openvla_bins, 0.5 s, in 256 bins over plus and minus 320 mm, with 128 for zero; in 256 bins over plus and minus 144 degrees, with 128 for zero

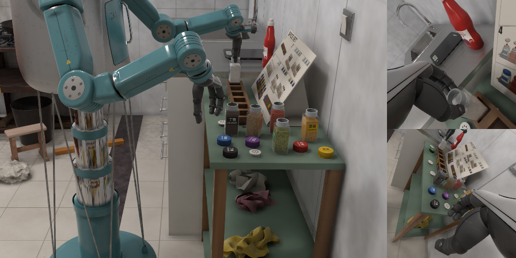R 35 -40 1217, -2 91 41, 57 -33 75, 54, tips 15 12 124, 21 81 126, 4 81 125. L 181 -304 1959, -1 91 41, -13 41 -90, 30, tips 15 -23 124, 22 -69 125, 4 -69 125. Base. Camera 680, 1 -91 -41

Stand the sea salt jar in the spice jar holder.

128 128 128 128 128 128 143 128 128 128 128 128 128 128 128 128 129 129 128 128 129 128 41 128 128 128 128 128 128 128 128 128 128 128 128
